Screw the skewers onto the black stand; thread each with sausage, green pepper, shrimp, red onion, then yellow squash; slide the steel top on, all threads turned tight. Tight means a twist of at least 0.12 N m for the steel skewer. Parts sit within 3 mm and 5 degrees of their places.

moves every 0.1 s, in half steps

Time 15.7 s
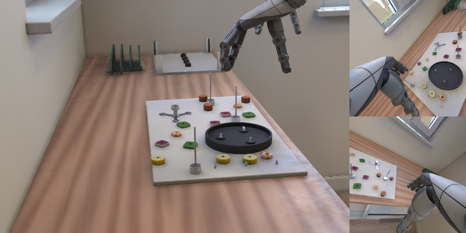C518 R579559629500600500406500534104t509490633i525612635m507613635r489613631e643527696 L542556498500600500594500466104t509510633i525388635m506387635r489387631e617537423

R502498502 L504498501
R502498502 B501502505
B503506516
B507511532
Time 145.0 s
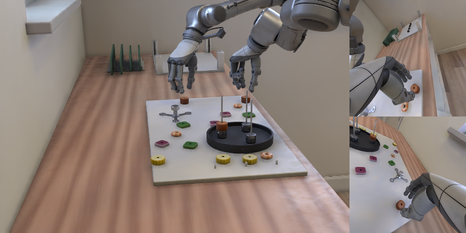C518 R504601621500600500435500424034t514526634i526576636m507576635r489543571e600532671 L553601618500600500557500418034t515474634i526425635m507424635r489457571e577527511

L502518498
L502532500
L502540500
L502534498
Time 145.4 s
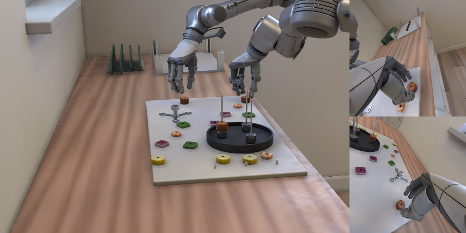C518 R504601621500600500435500424034t514526634i526576636m507576635r489543571e600532671 L553607619500600500557500418034t515474634i526425635m507424635r489457571e577531512

L502524498500498502500t500499500i500502500m500501500
L504512497500500502500t501496500i500505500m500505500
hold
Li500505500m500505500
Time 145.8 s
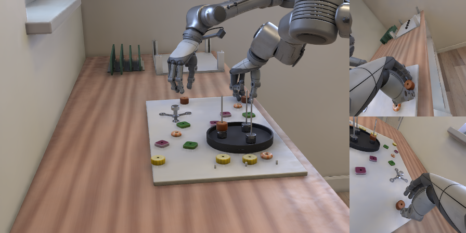C518 R504601621500600500435500424034t514526634i526576636m507576635r489543571e600532671 L553610619500600500557500418027t515471634i526428635m507428635r489457571e576534512

L502498498t500497501i500505500m500505500
Li500505500m500505500
Lt500502500i500503500m500505500
Lt500497499i499502499m500501499
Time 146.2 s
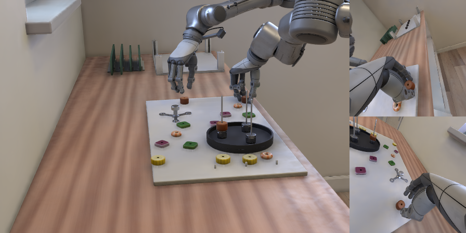C518 R504601621500600500435500424034t514526634i526576636m507576635r489543571e600532671 L553610619500600500557500418023t515471635i526432636m507432636r489457571e576534512

Lt501492498i499503499m499502499r500500498
Lt501486497i499504499m499503498r500500497
Lt501487497i499505499r500500497
L504496497t501488497i499507498m500505498r500500497
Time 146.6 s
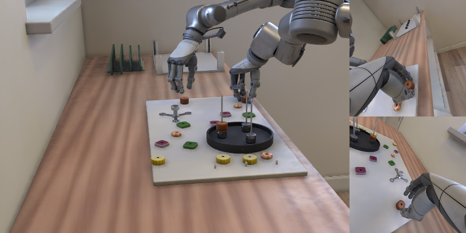C518 R504601621500600500435500424034t514526634i526576636m507576635r489543571e600532671 L553610618500600500557500418021t515469634i526432636m506432635r489457568e576534512

L502484498t501489497m500506498r500500497
L501468496t500489497r500500497
L502448479t500489497r500499497e501460484
Re493498493 L499436457500498500500t500489497m500505498r500499497e496446462
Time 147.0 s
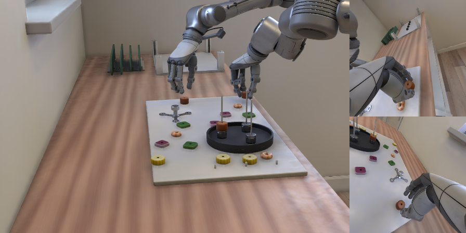C518 R504601621500600500435500424034t514526634i526576636m507576635r489543571e600532671 L553605617500600500557500418020t515469634i526433635m507432635r489456565e576529510

L495430436t500489497r500499497
R502496498500500500500 L494432420500496500500t500489497r500499497
L494438409t500489497
L493442406498496498500t500489497r500499498
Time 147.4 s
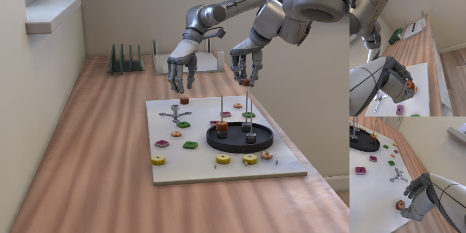C518 R504601621500600500435500424034t514526634i526576636m507576635r489543571e600531671 L551591602499600501559501419020t515469634i526433635m507432635r489455561e575518494

L492448404498496498500t500489497r500499499e505454415
L494452401t500489497e509460412
L493458397500496498500t500489497e512468408
L491464396500496498500t500489497e516472409
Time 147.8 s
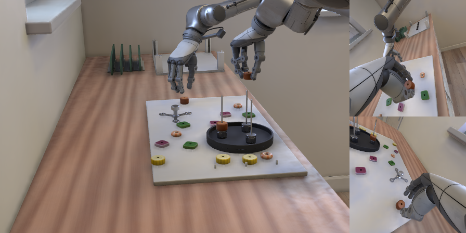C518 R504601621500600500435500424034t514526634i526576636m507576635r489543571e600531671 L550581581499600501561501421020t515469634i526433635m507432635r489454560e576510474

L490470394498496498500t500489497e520476410
L492474391498496500500t500489497e524480409
L492482391498496500500t499489497e526490409
L492488391500496498500t499489497e531494410
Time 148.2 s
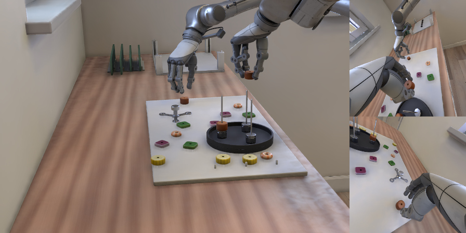C518 R504601621500600500435500424034t514526634i526576636m507576635r489543571e600531671 L547576559499600500564501423020t515469634i526433635m507432635r489454560e582506454

L490496390500494498500t499489497e533498414
L490500390t499489497e536502415
L491502396498496500500t499489497e537504423
L493502406498496500500t499489497e537504433
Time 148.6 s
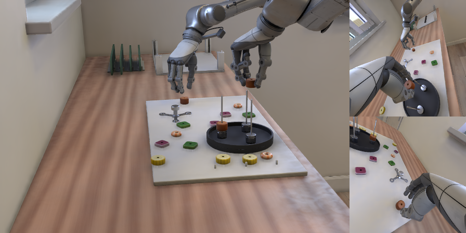C518 R504601621500600500435500424034t514526634i526576636m507576635r489543571e600531671 L545576537499600501566501425020t515469634i526433635m507432635r489454560e590506435

L496502429t499489497
L497500456500498498500t499489497
L500500480t499489497
Lt499489497
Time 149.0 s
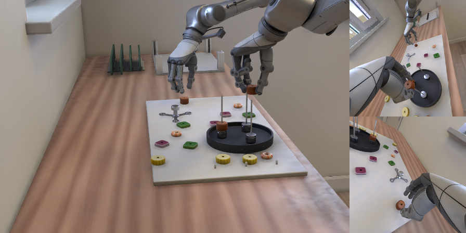C518 R504601621500600500435500424034t514526634i526576636m507576635r489543571e600531671 L544576527500600500567500426020t515469634i526433635m507432635r489454560e595506427

Lt499489497
Lt499489497
L504500497t499487497i499507498m500506498
L502508498t499483495i498509497m500508497
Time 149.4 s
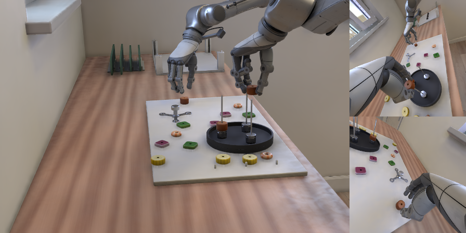C518 R504601621500600500435500424034t514526634i526576636m507576635r489543571e600531671 L544576527500600500567500426020t515469634i526433635m507432635r489454560e595506427

L500516500t499482495i498510497
L500518500t499482495
L502518500t499482495
L504516497t499482495
